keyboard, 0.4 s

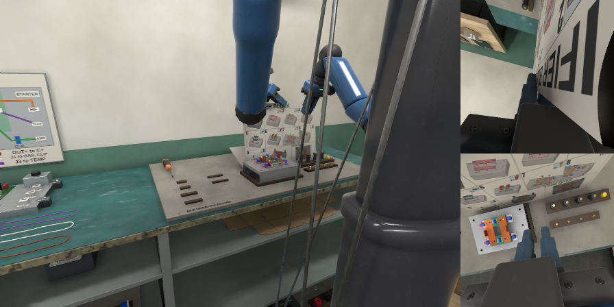R 318 95 949, -16 90 40, 93 0 36, 14. L 248 73 1085, 78 56 30, -42 9 90, 7. Base. Camera 386, 0 28 96, 100 1 0

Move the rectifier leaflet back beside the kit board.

L> z20
